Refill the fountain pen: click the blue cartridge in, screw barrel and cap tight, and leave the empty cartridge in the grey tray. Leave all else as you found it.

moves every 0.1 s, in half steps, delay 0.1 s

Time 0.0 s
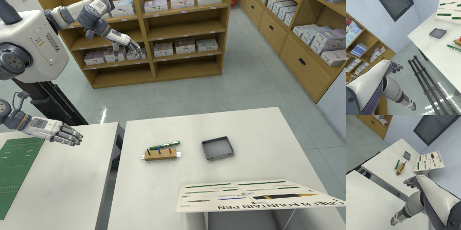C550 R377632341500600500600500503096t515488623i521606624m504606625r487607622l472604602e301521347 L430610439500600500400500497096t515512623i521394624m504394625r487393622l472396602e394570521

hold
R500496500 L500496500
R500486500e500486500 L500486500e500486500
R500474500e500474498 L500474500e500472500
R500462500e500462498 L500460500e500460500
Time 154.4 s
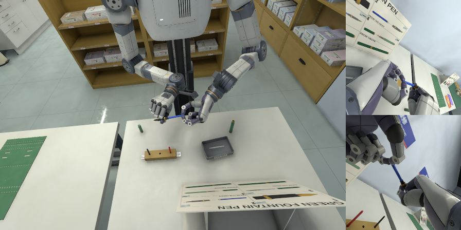C550 R467640358456561434483422439000t535565604i521542563m506540564r490538559l478537555e428630459 L492630357403523500491462592000t518463606i519447608m506455562r490457556l478459551e586623445

L483502508498494500500
Ri499500500 L480498509499496494500
L481496505502500489500
L481498498504506491500
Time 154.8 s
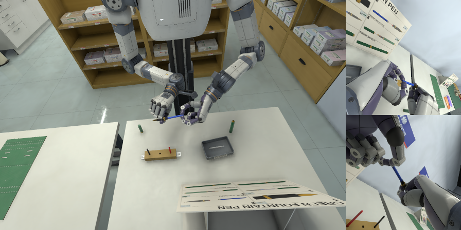C550 R467640358456561434483422439000t534565604i521542563m506540564r490538559l478537555e428630459 L491631357403522497489463592000t518463606i519447608m506455562r490457556l478459551e584624447

L480500495503512497500
L485506496503512505500
Ri498500501 L485508499502508508500
Rt496516478 L487506507499500506500
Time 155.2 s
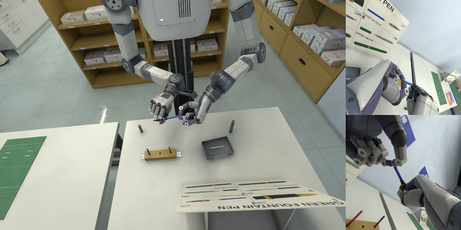C550 R467640358456561434483422439000t534565604i521542563m506540564r490538559l478537555e428630459 L489631356403525503493461592000t518463606i519447607m506455562r490457556l478459551e584623442

L488502509499496502500
Rt497516478 L486500510500496500500
Ri499500500
L486502503500500500500
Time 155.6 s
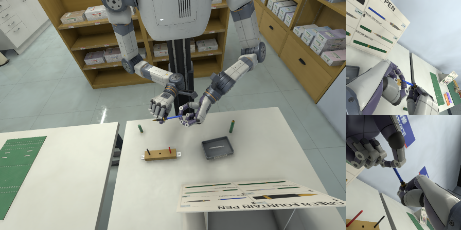C550 R467640358456561434483422439000t534565604i520542564m506540564r490538559l478537555e428630459 L489631357403523501492462592000t518464606i519447607m506455562r490457556l478459551e584624444

hold
hold
hold
L493500504t502486493i503513492
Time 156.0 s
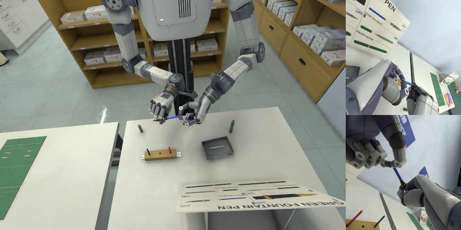C550 R467640358456561434483422439000t534565604i520542564m506540564r490538559l478537555e428630459 L489631357403523501491462592000t518464606i519447607m506455562r490457556l478459551e584624445

L499498504t501497498i501504498
Ri499500500 L503498503t500502500i500499500
Ri500500499 L507498502t500504500i500496500
Ri501500500 L513498501t500506501i499491500m500500501r500500501l500500501
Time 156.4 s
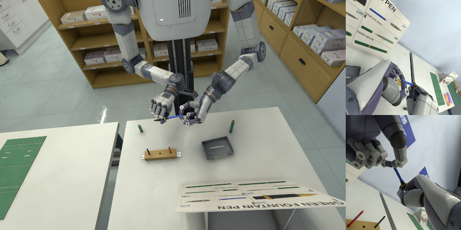C550 R468639358457561434483422439000t535565604i520542564m506540564r490538559l478537555e428630459 L490631357403523501492462592000t518465606i519446607m506455562r490457556l478459551e585624445

L522496499t499514500i498483500m500501505r500502504l501501504
L539492499t499510500i498488500m500502507r500501503l501503504
Ri499500500 L555488499t499504500m500502508r500502506l501501504
L576484500m500500506r500500504
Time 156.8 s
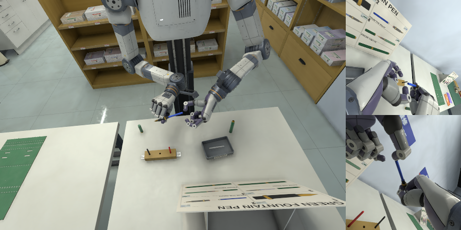C550 R468639358456561434484422439000t535565603i521542564m506540564r490538559l478537555e429630459 L496629357403523501492462592019t517477606i517431607m506457568r490458559l478461554e589621445

L586482500m500500504r500500504l501500502
L560488500r500500502l500500502e562456501
L523494501m500500501r500500502
L500498500m500500501l500500502
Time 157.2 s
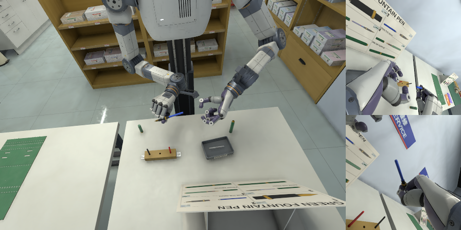C550 R468639358456561434484422439000t536565603i521542564m506540564r490538559l478537555e428630459 L510626357403523501492462592017t517476607i517431607m506457573r490459564l478461557e603612446

Lr500500502
R500500500 Lr500501501
Lr500501501l501500501
Rt495515480 Li500500501
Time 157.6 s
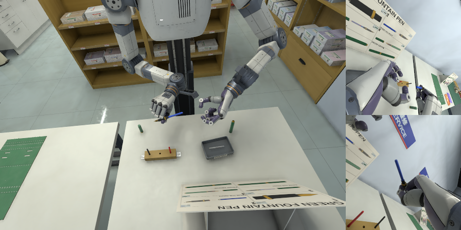C550 R468639358456561434484422439000t536565603i521542564m506540564r490538559l478537555e429630459 L510626357403523501492462592017t517476607i517431607m506457574r490459566l478461559e604612446

Lt501502504i500496507m500500505
Lt501513514i501484516m499497523
Lt500526517i504471516m498475543
Ri499499500 Lt500530511i505472508m500442543
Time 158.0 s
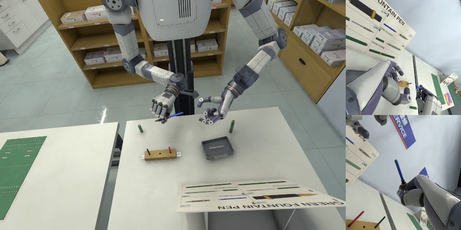C550 R468639358456561434484422439000t535565603i521542564m506540564r490538559l478537555e429630459 L510626357403523501492462592031t518483617i517419621m506457590r490460566l479461559e604612446

Lt499522503i505485501m501442525
Rt495514480 Lt498511499i504493499m502466506
Lt498505499i502496499m501486499
hold
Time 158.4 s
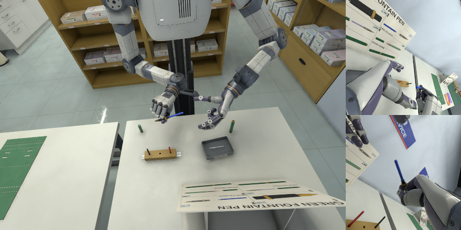C550 R468639358456561434484422439000t535565603i521541564m506540564r490538559l478537555e429630459 L510626357403523501492462592096t516510623i523396625m506398625r490460566l479461559e604612446

Lt499502500i500499500
Ri499500499
Rt494515480 Lt500498501i500502501m500502501
L519498504492508483500t500488501i500512501m500513500
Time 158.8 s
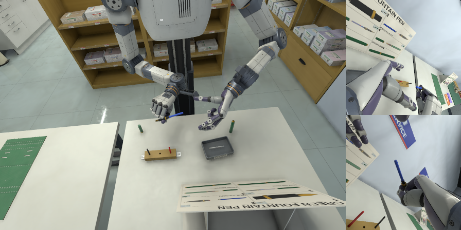C550 R468639358456561434484422439000t535565603i520541563m506540564r490538559l478537555e429630459 L510626357403523501492462592096t515513623i524394624m506394625r490460566l479461559e604612446

Ri499501500 L548496511479522458500t500487501m500513500
Rt495515480 L566500517471530441500t500487500i500512500m500512500
L569508522470532437500t500488500i500511500m500512500
L568518527470534435500t500487500i500512500m500512500
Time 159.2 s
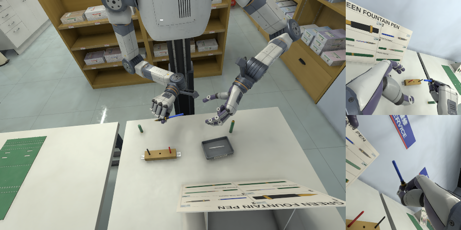C550 R468639358456561434484422439000t535565604i520542563m506540564r490538559l478537555e429630459 L520628360415552510497478597074t515497624i524408625m506408625r490460566l479461559e613603443

L565524530470536435500t500487500i500512500m500512500
L561532530470536435500t500489500i500512500m500512500
L559540533472536437500t500490500i500512500m500511500
Ri500499500 L560550535474536436500t500498500i500502500m500502500
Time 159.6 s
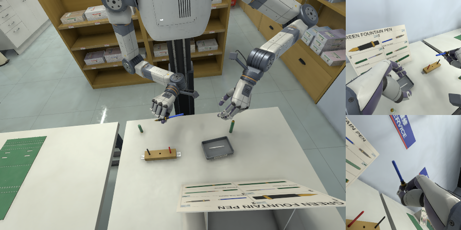C550 R468639358456561434484422439000t535565604i520542563m506540564r490538559l478537555e429630459 L535635366452587511517497599043t515482624i524424626m506424625r490460566l479461559e623590442

L560560535476536436500t501485497i499507498m500507498r500500498l500500498
L549574531481530447500t500497500i500502500m500503500r500500499l500501500
L539588524484522461500t500499500i500502500m500501500r500500501l500500501
L524574515490512478500t501489497i500507499m500506498r500500499l500500499
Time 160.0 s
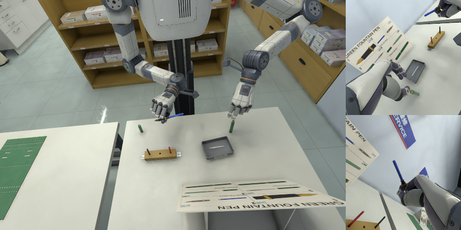C550 R468639358456561434484422439000t535565604i521542563m506540564r490538559l478537555e429630459 L548649373493600503539500592028t515473624i523430625m506431625r490460565l479461559e625585444

L510536508498506490500t500502500i501500500m500500501r500500501l500500501
Li500499501m500499501
Lt499508502r500500501
hold
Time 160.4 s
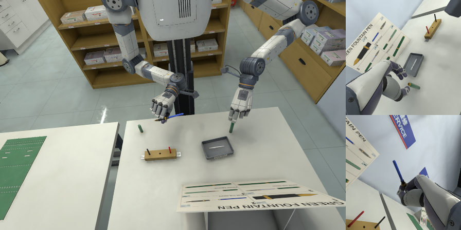C550 R468639358456561434484422439000t535565604i521542563m506540564r490538559l478537555e429630459 L551656374500600500543500590029t515475624i524431625m506431625r490460566l478461560e624588447

hold
Ri499500500 L503516497498498500500
L505534495
L503542497
L502540500
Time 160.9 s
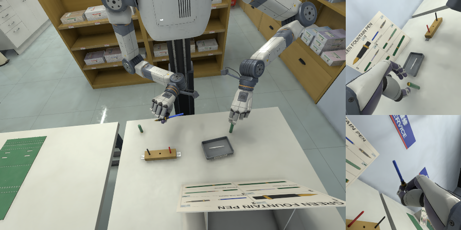C550 R468639358456561434484422439000t535565604i520542563m506540564r490538559l478537555e429630459 L551659373500600500542500591031t515477624i523430626m506430625r490460566l478461560e623589447

L500540500
L500538500
Ri500501500 L498524500
L500508500
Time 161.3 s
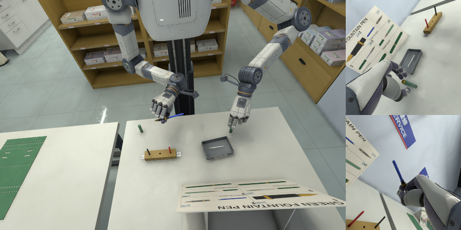C550 R468639358456561434484422439000t535565604i520542563m506540564r490538559l478537555e429630459 L551668373500600500542500591031t515477624i523430626m506430625r490460566l478461560e621593448

hold
hold
Ri499500501 Lt500495500i500506500m500505500
Ri499499501
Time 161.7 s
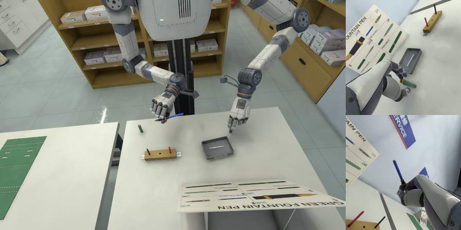C550 R468639358456561434484422439000t535565603i521543563m506540564r490538559l478537555e429630459 L551669373500600500542500591031t515476624i523431626m506430625r490460566l478461560e620594448

Lt500495500i500507500m500505500
Lt500496500i500507499m500505500
Lt500496500i500507499m500505500
Lt500496500i500506500m500505500
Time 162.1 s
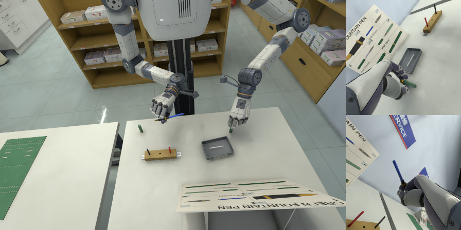C550 R468639358456561434484422439000t535565603i521542564m506540564r490538559l478537555e429630459 L551669373500600500542500591017t515470624i523440625m506437625r490460566l478461560e620594448

Lt500496500i500504500m500505500
Lt500496500i500505500m500505500
Lt500501500i500501500m500505500
L500496500t500497499i500502499m500502499
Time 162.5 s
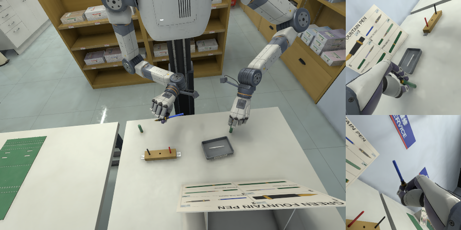C550 R468639358456561434484422439000t535565603i521542564m506540564r490538559l478537555e429630459 L551669373500600500542500591009t515468625i524445626m506443626r490460566l478461560e620594448

L500472500498500500500t501489497i499504498m500503498r500500498l501499498
R500500500500502502500 L500442500493500504500t501485495i499505497m500504497r500500497
L497422497470504513500t501487496i499505498r500500497l501500497
R500500502500502502500 L490416494446510523500i499506498m499506497r500500497l501500497
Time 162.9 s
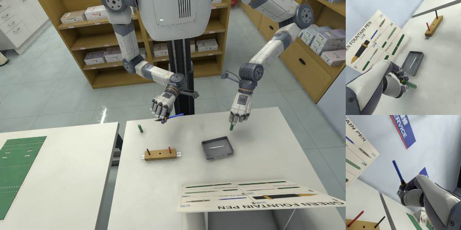C550 R468639358455561434484422439000t535565603i521542564m506540564r490538559l478537555e429630459 L551661373498600495542506590007t515466624i524445625m506443625r490460564l479460558e622591449

Ri500501500 L482414492431520531500t501488497i498507498m499507497r500500497
R500498502500502502500 L472416488424532535500t502487496i498508497m499508497r500500497l500500498
R500500500501502504500 L474430486428542534500t502484495i498509497r500500497l500500498
L480448486436550532500m500508496l500500498
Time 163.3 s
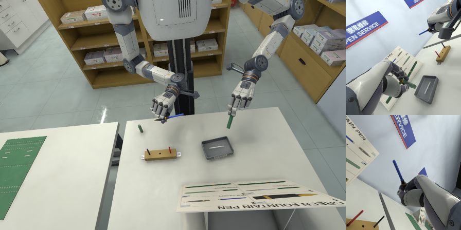C550 R468639358454560435484422439000t535565603i521543563m506540564r490538559l478537555e430630459 L546642369471583452549556567006t515466624i524445625m506444625r490460561l479461555e621589466

R500502498500500502500 L484460483442558533500r500499497l500499498
R501500498500500502500i499499500 L480464478444566532500l500499498
R502500500500502502500 L475464473448574531500
R502500500500502502500 L466464469451582528500
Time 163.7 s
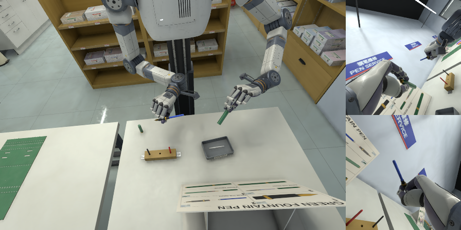C550 R468639358453560435486422439000t535565603i521542563m506540564r490538559l478537555e430630459 L540632365433549445551585514006t515465624i524446625m506444625r490459558l479460552e613600466

R500502500500502502500 L459464467456586523500r499499499l500499499
R498502499501500504500 L441468467463584517500
L424472467470578513500
R498500500499502502500 L418486477483552506500r500498499
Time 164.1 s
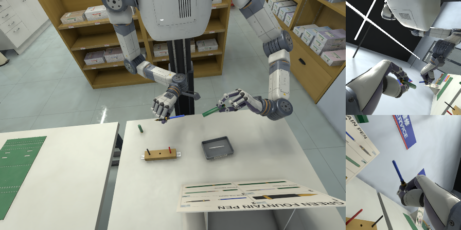C550 R468639358451559436487422438000t535565603i521542564m506540564r490538559l478537555e431630459 L529624360404524484529588463006t515465624i524446625m506444625r490459557l478459551e604610434

R500500502499502502500 L427498489494522501500
L454504499
hold
hold
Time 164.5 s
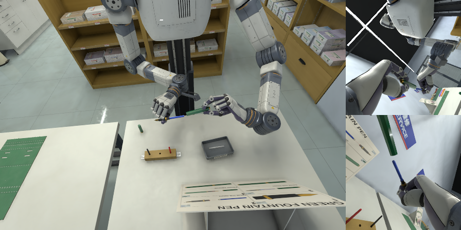C550 R468639358449558436487422439000t535565603i521542564m506540564r490538559l478537555e431630459 L516623359402522499520587455006t515465624i524446625m506444625r490457556l478458551e593613418

hold
hold
hold
hold
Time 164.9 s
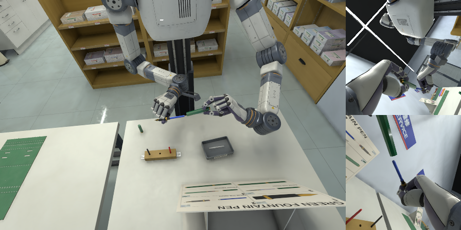C550 R468639358449558436487422439000t535565603i521542564m506540564r490538559l478537555e431630459 L516623358403522498521587455006t515465624i524446625m506444625r490457556l478458551e593613418

hold
Ri499500500 L500500500
hold
L498502499500502502500
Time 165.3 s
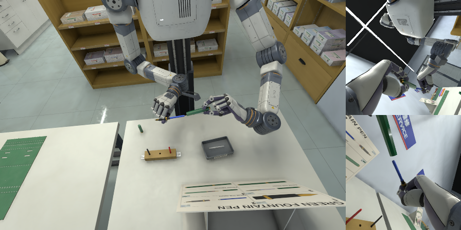C550 R468639358449558436487422439000t535565603i521542564m506540564r490538559l478537555e431630459 L516623358403522498521587455006t515465624i524446625m506444625r490457556l478458551e593613418

L497508495499504506500
L496514491500506510500
L494516491502508510500
L494514493502508508500
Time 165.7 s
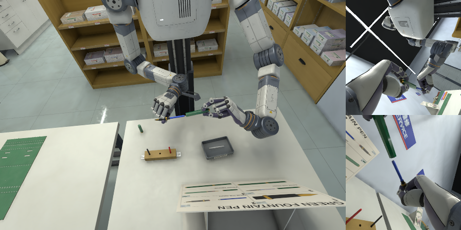C550 R468639358449558436487422439000t535565603i520542564m506540564r490538559l478537555e431630459 L516625357402517502515588455006t515465624i524446625m506444625r490457556l478458551e589613415

hold
L500502498500502502500
hold
Lt503483494i497509496m500507497
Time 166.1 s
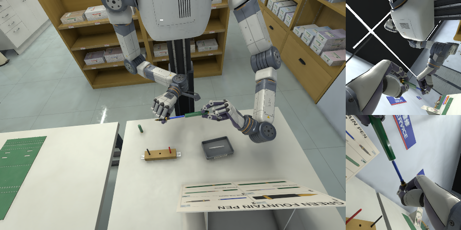C550 R468639358449558436487422439000t535565603i520542564m506540564r490538559l478537555e431630459 L515626357401514505510589455006t515465624i524446625m506444625r490457556l478458551e585614412

L500500500
hold
L498502500
L496502501
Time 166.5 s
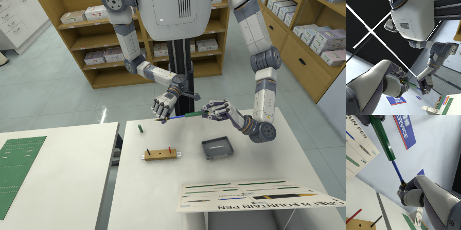C550 R468639358449558436487422439000t535565603i520542564m506540564r490538559l478537555e431630459 L515626357401514505511589455006t515465624i523445625m506443625r490457556l478458551e585614412

L494502501
L494502501
L494502501
L492500500
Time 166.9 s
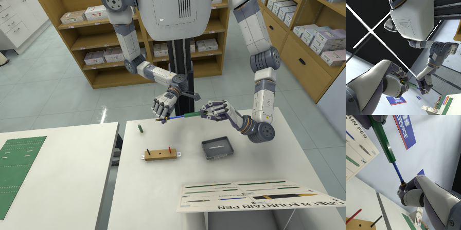C550 R468639358449558436487422439000t535565603i520542564m506540564r490538559l478537555e431630459 L514627357401514505511589455006t515465624i523445625m506443625r490457556l478458551e585614412

L492500500
L494500499
hold
hold
